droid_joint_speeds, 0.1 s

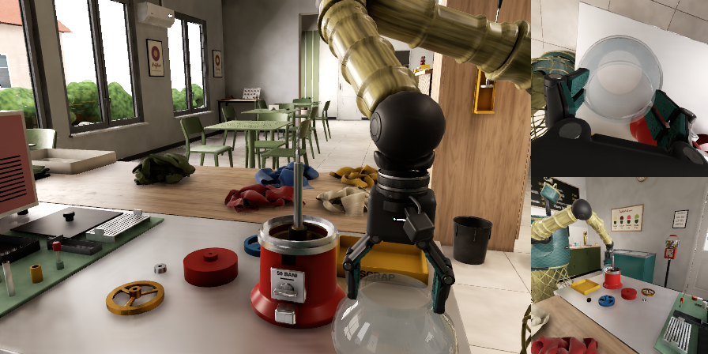R joints 111 17 59 109 -77 -61 25, 633 73 128, 0 -1 -100, 85 -52 0, 97. Torso joints 678. Base. Camera 903 513 415, -19 -95 -24, -98 20 -2

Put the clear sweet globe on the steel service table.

[-0.02, -0.01, -0.02, -0.01, -0.03, 0.03, 0.00, 0.00, 0.001, 0.000, 0.000, 0.00]
